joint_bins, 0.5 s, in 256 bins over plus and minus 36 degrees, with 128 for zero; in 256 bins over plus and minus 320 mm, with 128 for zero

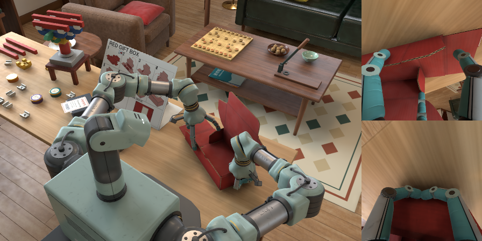R joints 82 24 -98 93 -133 91 97, 540 -94 751, 15 -1 -99, -61 78 -10, 10, tips 0 -8 132, 4 4 132, -22 12 132. L joints 91 31 -103 77 -105 74 102, 619 159 801, 15 -21 -97, 23 96 -17, 141, tips 0 78 146, 68 -40 147, -68 -40 147. Torso joints 269. Base. Camera -249 -412 1806, 59 46 -67, 61 -79 0

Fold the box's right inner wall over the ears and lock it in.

128 130 128 130 128 128 128 0 128 128 128 128 128 128 128 128 128 128 128 128 128 128 128 128 227 128 128 128 128 128 128 128 128 128 128 128 128 128
